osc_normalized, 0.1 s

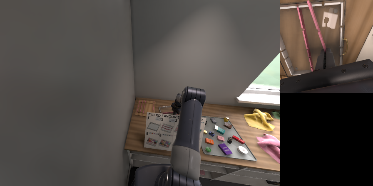R 601 -201 63, 0 0 -100, -94 -33 0, 3. Base. Camera 27 152 825, 77 -1 -64, -1 -100 0

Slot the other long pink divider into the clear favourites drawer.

[0.004, 0.001, -0.024, 0.001, -0.010, -0.037, 0.99, 0.000, 0.000, 0.000]
